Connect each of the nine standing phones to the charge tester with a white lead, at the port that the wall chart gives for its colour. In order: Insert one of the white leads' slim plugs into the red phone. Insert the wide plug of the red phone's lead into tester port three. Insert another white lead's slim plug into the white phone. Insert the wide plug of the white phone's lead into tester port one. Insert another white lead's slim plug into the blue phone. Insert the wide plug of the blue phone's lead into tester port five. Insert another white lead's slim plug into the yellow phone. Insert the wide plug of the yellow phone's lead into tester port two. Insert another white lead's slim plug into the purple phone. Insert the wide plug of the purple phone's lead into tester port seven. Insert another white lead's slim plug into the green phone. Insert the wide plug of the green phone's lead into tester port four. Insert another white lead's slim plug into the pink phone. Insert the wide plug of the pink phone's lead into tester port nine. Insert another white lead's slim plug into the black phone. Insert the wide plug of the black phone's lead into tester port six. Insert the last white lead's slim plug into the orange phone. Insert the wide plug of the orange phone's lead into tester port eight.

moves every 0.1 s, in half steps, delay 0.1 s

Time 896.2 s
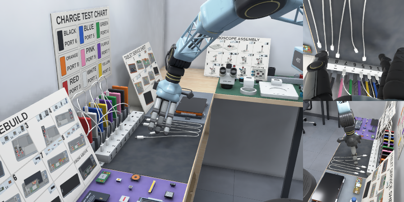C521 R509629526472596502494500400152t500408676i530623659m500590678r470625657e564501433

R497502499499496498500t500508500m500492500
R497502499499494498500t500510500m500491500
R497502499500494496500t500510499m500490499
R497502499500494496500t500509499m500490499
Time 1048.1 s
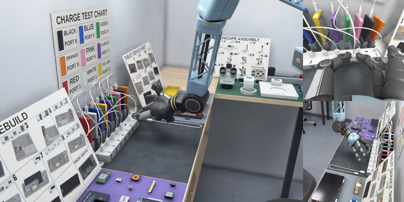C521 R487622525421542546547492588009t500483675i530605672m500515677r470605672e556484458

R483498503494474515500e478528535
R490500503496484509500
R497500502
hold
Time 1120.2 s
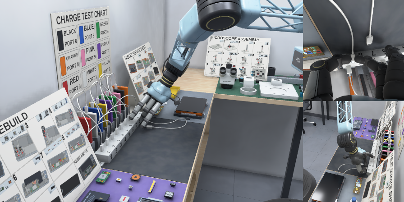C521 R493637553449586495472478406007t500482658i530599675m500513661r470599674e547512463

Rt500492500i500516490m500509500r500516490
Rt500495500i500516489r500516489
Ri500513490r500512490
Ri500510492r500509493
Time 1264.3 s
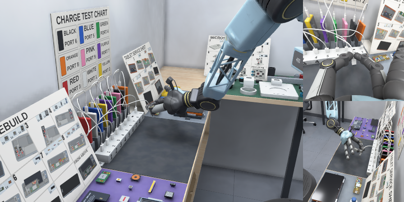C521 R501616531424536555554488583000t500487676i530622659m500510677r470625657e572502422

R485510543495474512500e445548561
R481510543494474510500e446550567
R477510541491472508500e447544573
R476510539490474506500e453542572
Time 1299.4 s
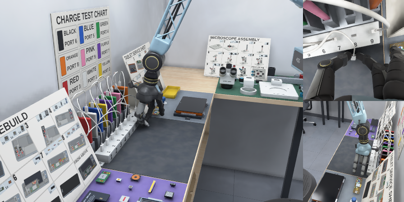C521 R493636542485599508551500586009t500483675i530608670m500516678r470608670e557467520

R504480500i500493504r500492504
hold
Ri500495503r500496502
Ri500496502r500496502
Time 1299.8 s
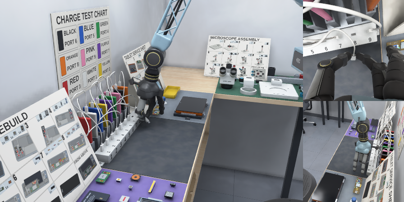C521 R493633542485599509551500586009t500483675i530601674m500516678r470599674e559464520

hold
hold
hold
Ri500499500r500498500
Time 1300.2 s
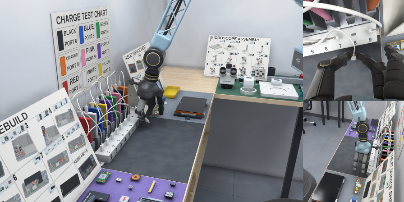C521 R493633542485599508551500586009t500483675i530597676m500516678r470596676e559464520

hold
R504492500505500504500t500523490i500498500m500465481
R511478496511498512500t500523489m500463480
R515468494517496518500
R511468496519494521500t500523489
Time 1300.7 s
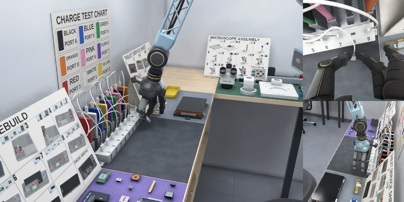C521 R495630541479597513550499587009t500483675i530595676m500516678r470594676e560462516

R509474500519494521500
R505478502519494521500
R504480502519494521500m500463479
R502484503520496523500
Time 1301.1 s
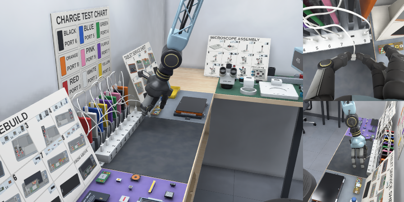C521 R496624542464590524546495589009t500483675i530595676m500516678r470594676e561457499

R498488505518496524500
R496490505516496525500
R494494506515494526500e488536438
R494496506513494527500e485542449
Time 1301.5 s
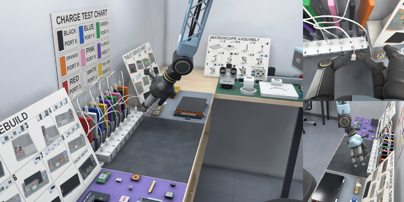C521 R495621543448579533544492589009t500483675i530595676m500516678r470594676e561461483

R492498507510494526500e484544463
R491500508510492526500e480546477
R488502507509492527500e476550486
R486502508507490528500e474554494
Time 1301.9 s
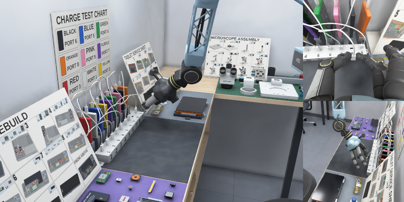C521 R493620544432565535540494591009t500483675i530595676m500516678r470594676e557469476

R486504508506490527500
R486506508504488528500
R489506504503490521500
hold
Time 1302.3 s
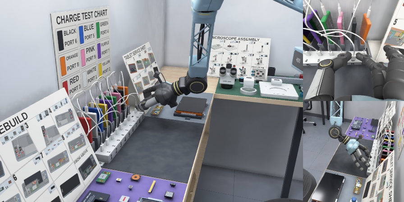C521 R490620546419549531534497594009t500483675i530595676m500516678r470594676e552480476

R498500501500498504500
hold
hold
Ri500512494r500512494
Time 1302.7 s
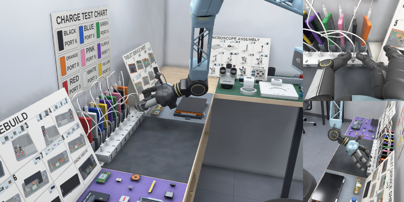C521 R489621546417547530533498595009t500483675i530595676m500516678r470594676e551483477

Ri500515492r500515492
Ri500515492r500515492
Ri500514491r500514491
Ri500514490r500514490
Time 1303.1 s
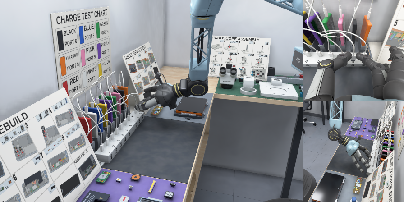C521 R489621546417547530533498595009t500483675i530610668m500516678r470609668e551483477

Ri500513490r500512491
Ri500510492r500508494
Ri500506495r500505496
hold
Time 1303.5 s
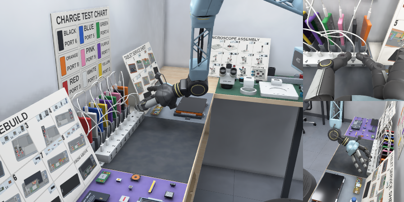C521 R489621546417547530533498595009t500483675i530625657m500516678r470622659e550483477

hold
Rr500503497
Rr500503498
hold
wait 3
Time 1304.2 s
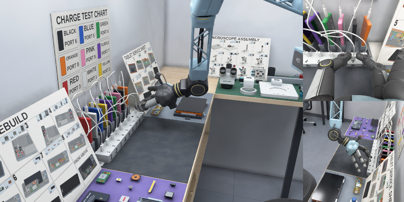C521 R489621546417547530533498595009t500483675i530626655m500516678r470627655e550483477

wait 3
R490506506501500502500
R478514510500500504500
R470518512
R471516510501500502500
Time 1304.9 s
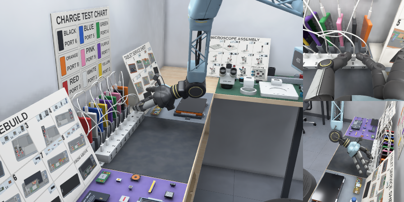C521 R486623547416545530533498594009t500483675i530626655m500516678r470626655e549486478

R479514507e494522497
R485512506e495518496
R492506502e498506501
hold
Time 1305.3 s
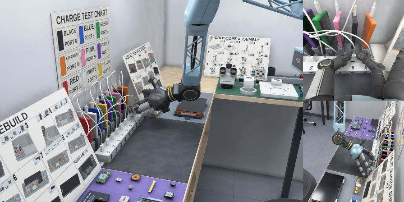C521 R481626549416545530533498595009t500483675i530626655m500516678r470626655e548490479

hold
hold
hold
R500504500
R500508500
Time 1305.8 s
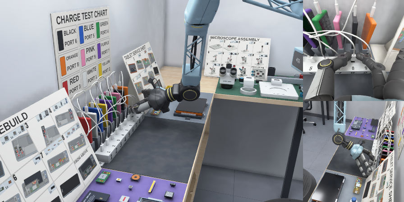C521 R481626549416545530533498594009t500483675i530626655m500516678r470626655e548490479

hold
R500502500502500499500
hold
hold
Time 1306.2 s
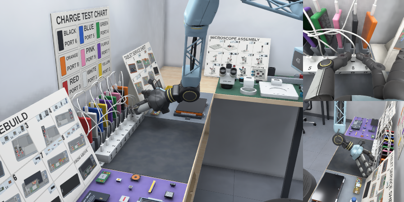C521 R481627549416545530533498594009t500483675i530626655m500516678r470626655e548491479

hold
R503502501
R504504500
R502504499
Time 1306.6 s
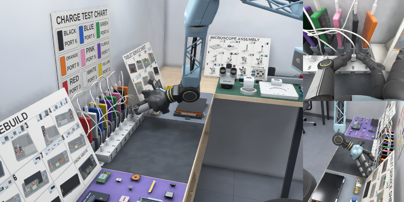C521 R481627549416545530533497594009t500483675i530626655m500516678r470626655e548491479

R500504500
R498506501
R498506501
hold
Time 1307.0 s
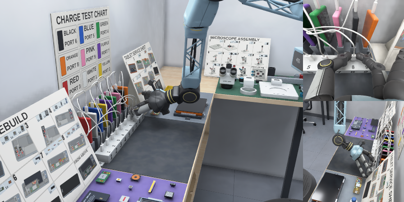C521 R481628549416545530533497594009t500483675i530626655m500516678r470626655e547492479

R500502500
hold
hold
R500504500
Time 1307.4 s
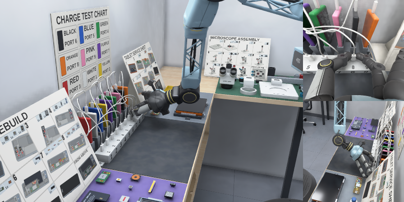C521 R481628549416545530533497594009t500483675i530626655m500516678r470626655e547493479

hold
R500506500
R502506499
R502506499
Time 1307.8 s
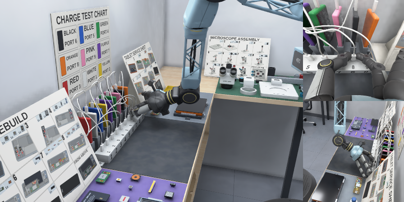C521 R481629549416545530533497594009t500483675i530626655m500516677r470626655e547493479

hold
hold
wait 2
R500510500
R500512500
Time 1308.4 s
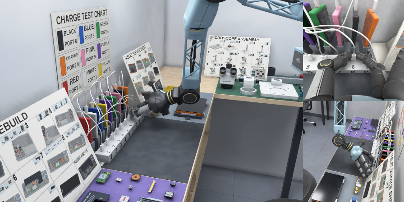C521 R481629549416544530533497594009t500483675i530626655m500516677r470626655e547493479

R500514500
R500516500
R502516499
R500512500
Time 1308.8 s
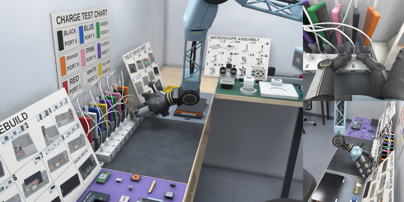C521 R481630549416544530533497594009t500483675i530626655m500516677r470626655e547494480

hold
R500510500
hold
hold
R500504500
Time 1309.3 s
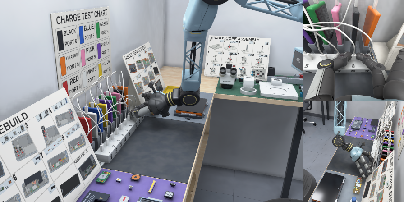C521 R481630549416544530533497594009t500483675i530626655m500516677r470626655e546495480

R500500500e502500495
R500500500
hold
R500500500
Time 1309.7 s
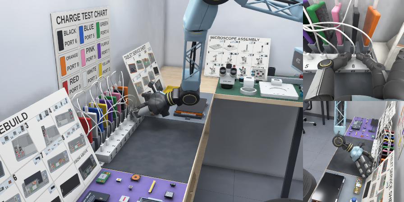C521 R481630549416545530533497594009t500483675i530626655m500516677r470626655e547495479

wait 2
Rt500496500m500503500
Rt500494500m500505500
Rt500493500m500506500
Rm500505500
Rt500497500m500503500
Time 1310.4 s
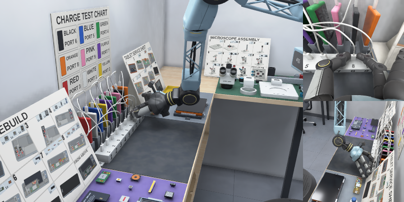C521 R481630549416545530533497594016t500480675i530626655m500519677r470626655e547495479

Rt500500501m500501501
Rt500502501m500498502
Rt500505501m500494501
Rt500506501m500493501
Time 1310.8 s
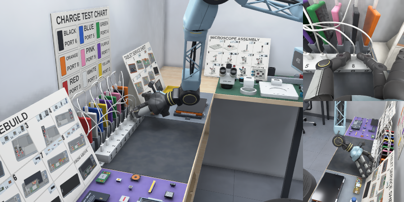C521 R481630549416545530533497594016t500480675i530626655m500519678r470626655e547495479

Rt500506500m500495499
Rm500495498
Rt500504498m500497497
R501500502t500503497m500498497
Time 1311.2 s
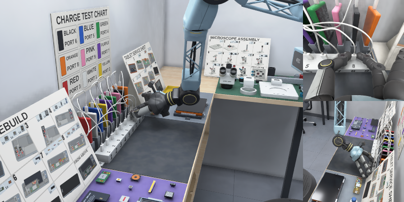C521 R481630548416545530533497594012t500483676i530626655m500518679r470626655e547495479

R509500500t500501496m500499497
R520498495t500500496m500497497
R536496491t500499496m500496497
R548492487e504494491
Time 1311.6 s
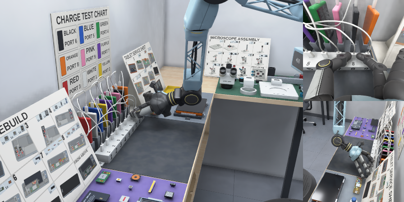C521 R484630548416545530533497594011t500483673i530626655m500517676r470626655e547494479

R555490483t500498503m500501502e506492485
R556490482t500498504e506494485
R537494488t500498504m500503503e503498489
Re501502497
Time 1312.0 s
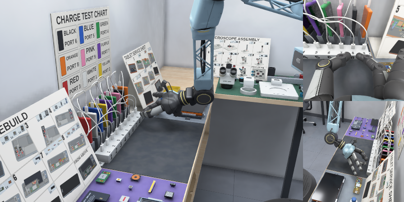C521 R496628544416545530533497594014t500480674i530626655m500517677r470626655e548492476

Rt500499501
R500500500
hold
hold
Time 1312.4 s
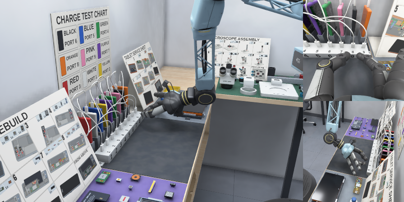C521 R496628544416545530533497594016t500479676i530626655m500519678r470626655e548492475

hold
R520486479498500497500t500497500i500498501m500503500r500498502
R541470459496498493500t500493500m500507500
R542458444495498491500t500490500m500510500e532434463
R530458439495500491500t500488500m500511500
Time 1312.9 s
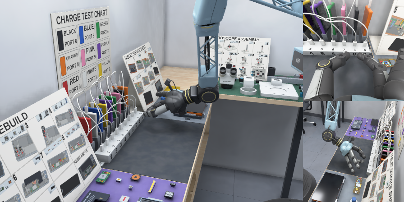C521 R500625540417547529532498595021t500477676i530624657m500521678r470625656e550486474

R522456437497500490500t500488500m500512500
R517454437497500490500t500487500m500512500
R510452437495500491500t500487500m500512500e553424468
R505452435495498491500t500488500m500511500e556426469
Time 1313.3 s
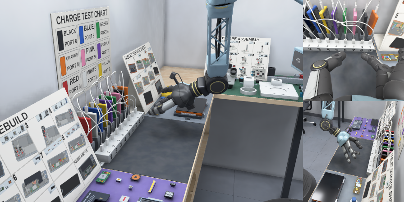C521 R506615527420553528532498595047t500464676i530624657m500535678r470625657e559471466

R500448436495498491500
R495450443495500491500
R496468465
R498490488
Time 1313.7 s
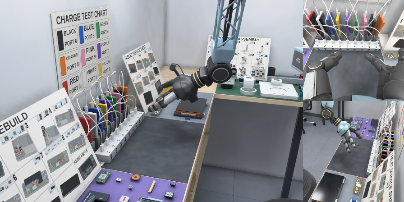C521 R507605513423559525531500595068t500453676i530624657m500545678r470625657e572455460

R497500499499498498500
hold
R501500502500500500500
hold
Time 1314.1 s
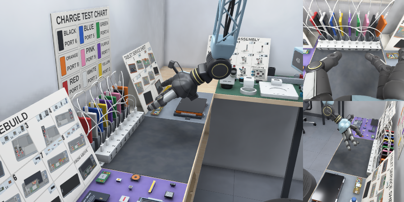C521 R506604512424560524530500595070t500452676i530624657m500545678r470625657e573452461

hold
hold
hold
hold
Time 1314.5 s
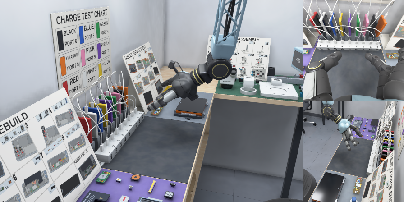C521 R506604512424560524531500595070t500452676i530624657m500545678r470625657e573453460

hold
hold
hold
hold
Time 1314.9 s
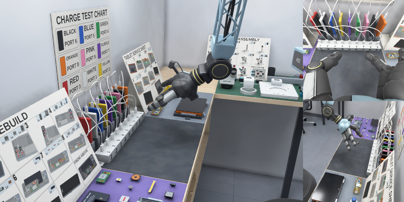C521 R506604512424560524531500595070t500452676i530624657m500545678r470625657e573453461

hold
hold
hold
hold
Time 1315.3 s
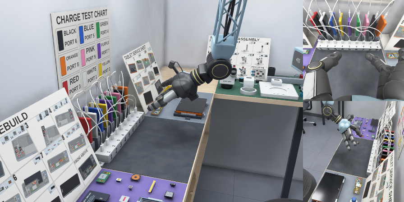C521 R506604512424560524531500595070t500452676i530624657m500545678r470625657e573453461

done
